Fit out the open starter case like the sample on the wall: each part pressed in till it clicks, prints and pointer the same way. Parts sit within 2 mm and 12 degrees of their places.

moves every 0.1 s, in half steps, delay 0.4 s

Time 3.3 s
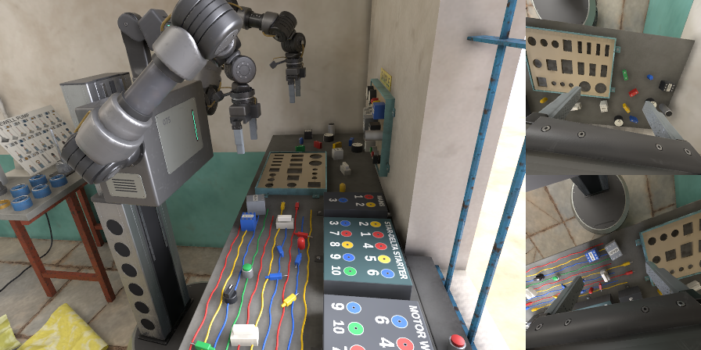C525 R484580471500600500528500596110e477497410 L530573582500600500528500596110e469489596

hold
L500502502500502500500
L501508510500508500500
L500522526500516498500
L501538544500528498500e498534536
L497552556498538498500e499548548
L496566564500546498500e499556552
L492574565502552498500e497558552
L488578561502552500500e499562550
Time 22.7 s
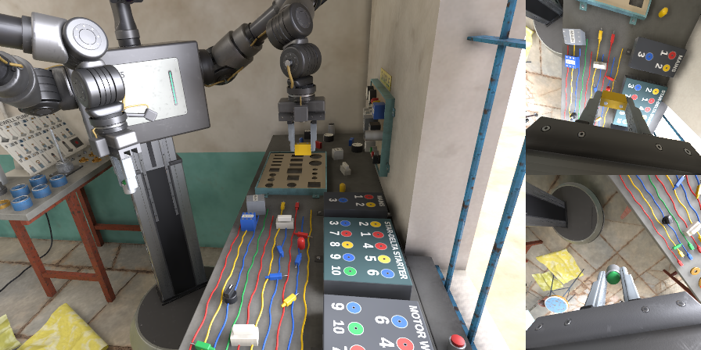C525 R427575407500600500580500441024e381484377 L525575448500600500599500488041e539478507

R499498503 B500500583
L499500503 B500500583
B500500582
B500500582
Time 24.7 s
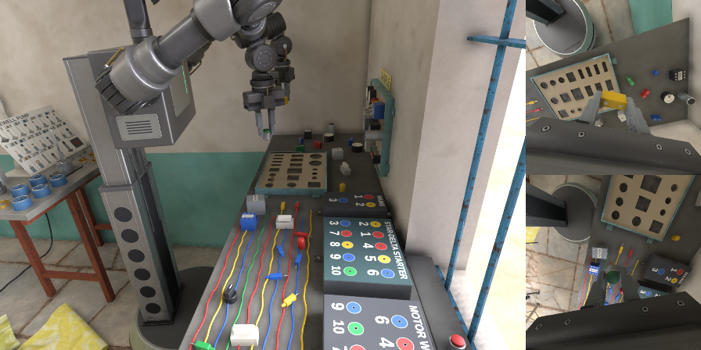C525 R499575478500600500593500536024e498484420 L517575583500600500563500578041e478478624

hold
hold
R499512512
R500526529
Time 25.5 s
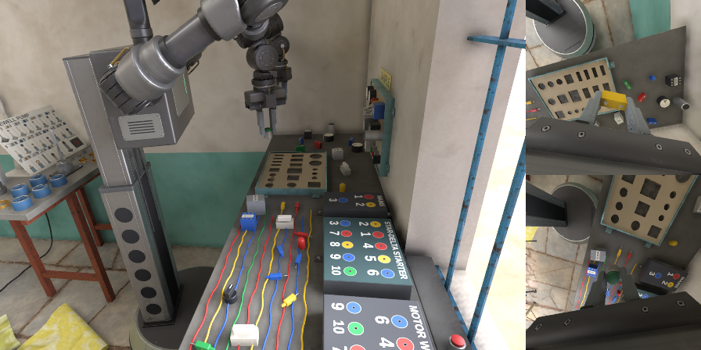C525 R500576481500600500592500538024e501485423 L515575586500600500561500579041e475478626

R503594633501504498500e513576641
R502594627501504498500e501576633
R502594604e492572612
R501594577502502499500
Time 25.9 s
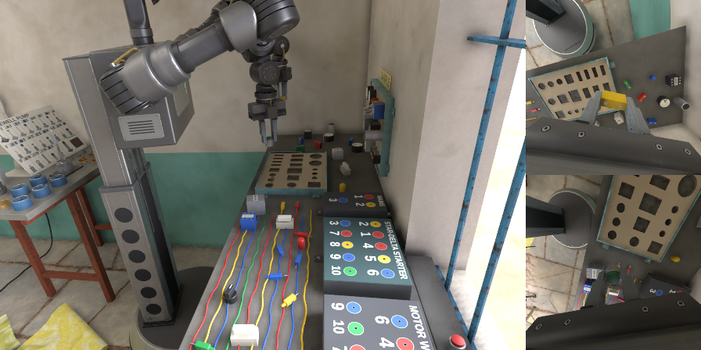C525 R500589498500600500593501537024e508495443 L516575586500600500561500579041e475478626

R501594542
R500588515
R502568501
R501544498
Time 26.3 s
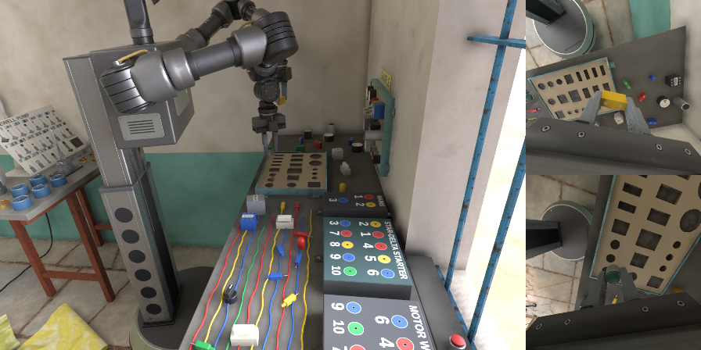C525 R501608522499600499594501535024e509510469 L515575586500600500561500579041e475478626

R501520498
R500510500
hold
hold
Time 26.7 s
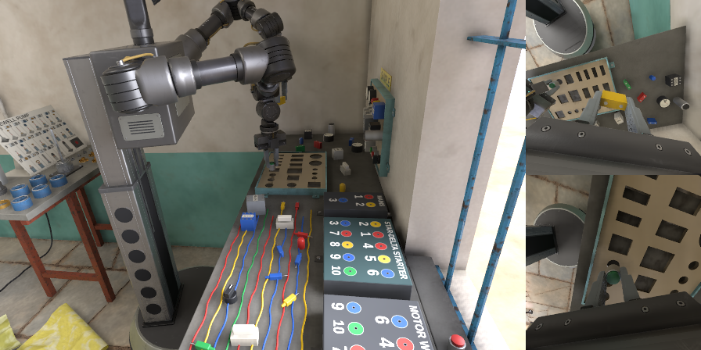C525 R501625528500600500594500534024e508524476 L516575586500600500561500579041e475478626

hold
R499502498
R499504498
R498512499
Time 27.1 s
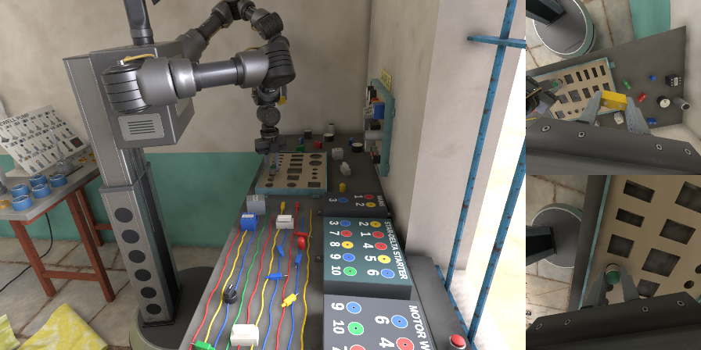C525 R501628528500600500594500534024e508526477 L515575586500600500561500579041e475478626

R500516500
R500524500
R500526500
R500522500
R500522500
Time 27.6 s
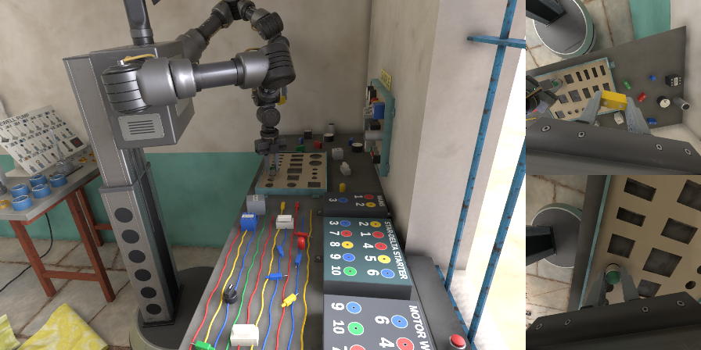C525 R501629528500600500594500534024e508527477 L515575586500600500561500579041e475478626

R500512500
R500500500
R500498500
R500496500
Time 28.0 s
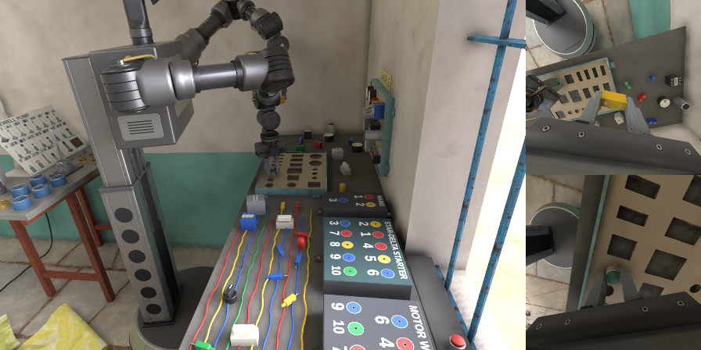C525 R501632528500600500594500534024e508529477 L515575586500600500561500579041e475478626

hold
hold
hold
R500500500
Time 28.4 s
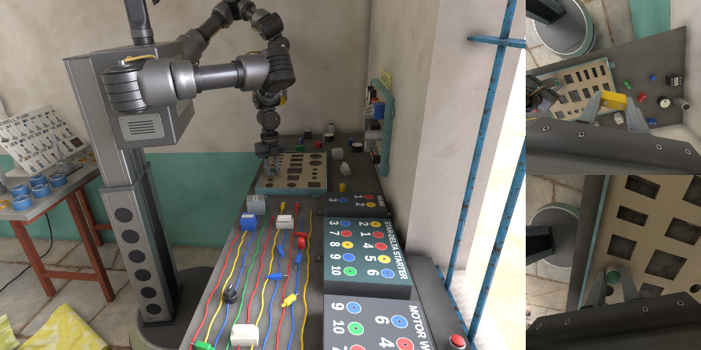C525 R501632528500600500594500534024e508529477 L516575586500600500561500579041e475478626

hold
hold
hold
R500500500500500500511
hold
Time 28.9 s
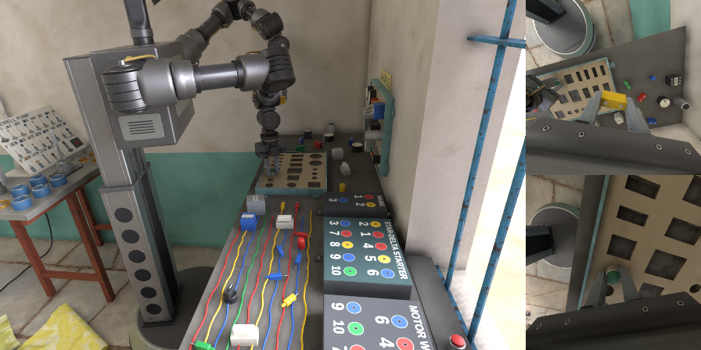C525 R501632528500600500594500534024e508529477 L515575586500600500561500579041e475478626

hold
hold
R498494499 L499504498500504500500
R501480498 L498514493500510500500
R501460490499502502500 L492534483500526500500
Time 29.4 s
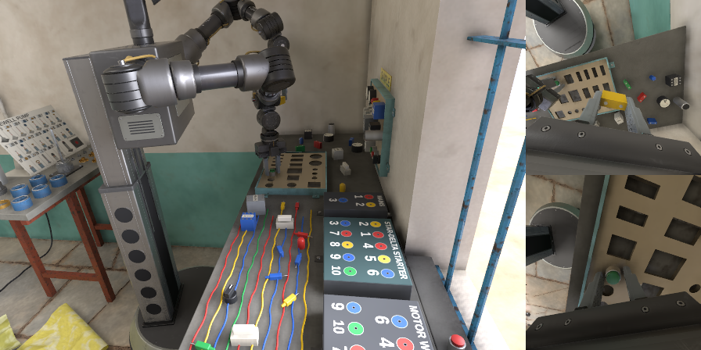C525 R501632528500600500594500534035e508529477 L515575586500600500561500579041e475478626

R501444467499504502500 L486560467500554500500e535542493
R501442438500508500497 L480582453500578500500e551574495
R500464402500512500500 L478592444500594500500e561604498
R498486381500516500500 L480578451498584499500e548594499
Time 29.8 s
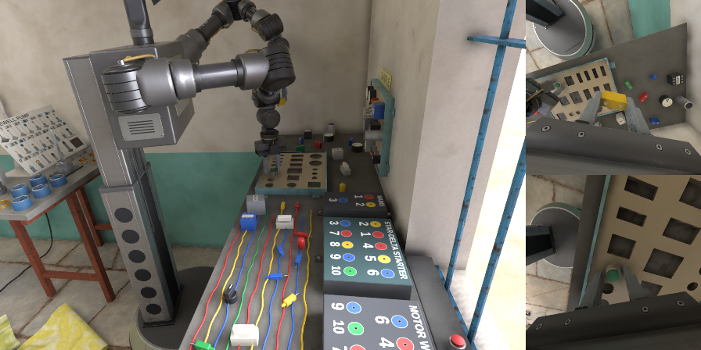C525 R501629528500600500594500534035e508528477 L515577585500600500565500576041e476479625

R494498370499518502500 L487546472498550499500e525556501
R494500386499516502500 Le508520502
R493500436
R497500481 L498498501501500498500
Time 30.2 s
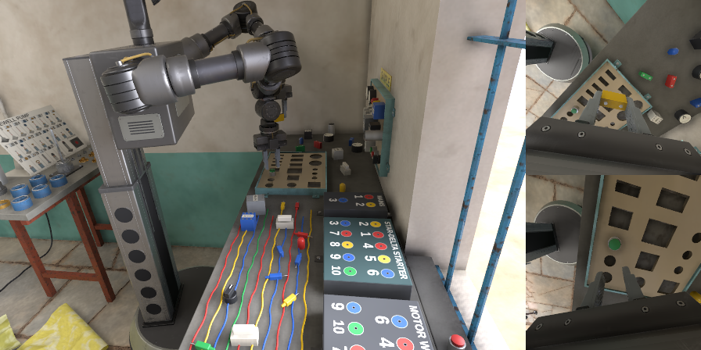C525 R501620510500600500596500527032e512519459 L511595575499600500597501526041e488496624

R500500500498500499500
R501500502
hold
hold
